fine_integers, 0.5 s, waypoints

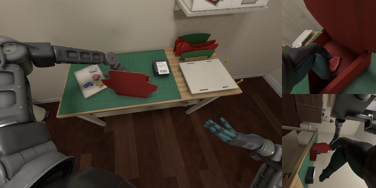R 441 -246 159, 58 72 -37, -66 69 31, 96, tips 15 -12 123, 21 106 124, 4 106 125, -13 107 122. L 508 278 20, 2 1 -100, -15 99 0, 53, tips 16 -11 124, 24 -80 126, 6 -78 125, -10 -40 62. Base. Camera 215 29 611, 39 20 -90, 46 -89 0
44071,-24587,15865,-5585,19645,7927,9600,1496,-1205,12306,2110,10567,12423,397,10636,12531,-1253,10673,12161,50796,27776,1993,-2360,31160,66,5348,1600,-1093,12431,2424,-8037,12565,624,-7845,12485,-1038,-4019,6222,0,0,0

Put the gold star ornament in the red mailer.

44070,-24588,15854,-5586,19645,7927,9600,1492,-1200,12307,2112,10562,12425,393,10631,12533,-1256,10666,12164,50411,28648,9411,-2760,31114,68,5227,1476,-1311,12430,2418,-8002,12563,622,-8002,12533,-1037,-4010,6603,0,1,1
